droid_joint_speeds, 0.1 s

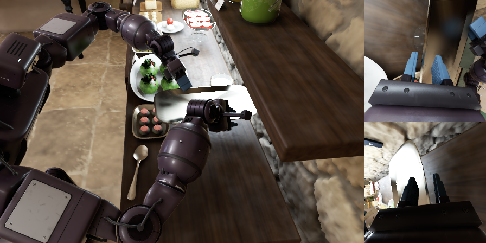R joints 94 38 -43 89 -134 63 77, 854 19 122, 65 46 -61, -1 -79 -61, 32. L joints 98 88 -64 114 -87 41 60, 731 215 122, 46 -53 -71, 0 -80 60, 32. Torso joints 107. Camera 621 -679 745, 8 74 -66, 99 -10 0

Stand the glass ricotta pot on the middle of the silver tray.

[0.01, 0.02, 0.01, 0.01, 0.03, 0.02, -0.01, 0.66, -0.02, 0.07, 0.03, 0.00, 0.10, 0.00, -0.10, 0.66, 0.000]
